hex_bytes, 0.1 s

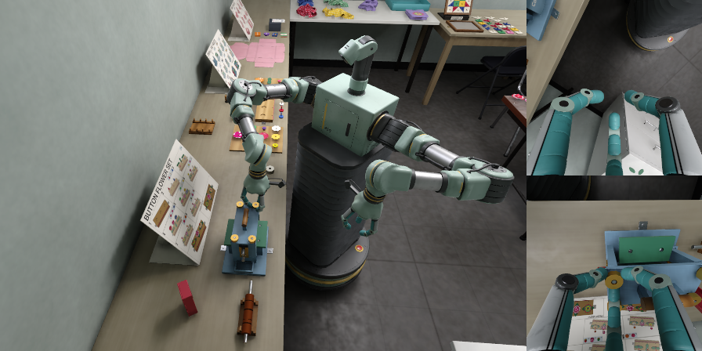R -27 894 752, -5 100 -8, -57 -9 -82, 23, tips 0 -20 147, 17 10 147, -17 10 147. L 305 821 602, -9 100 4, 45 1 89, 36, tips 0 26 147, 22 -13 146, -23 -13 147. Base. Camera 1056, 0 70 71, 100 0 0

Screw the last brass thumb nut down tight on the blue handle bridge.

800800800800800800F0F8008447E97DD7E57DE8237F07D9800800800800800800C00800800800800800800800800800800800800
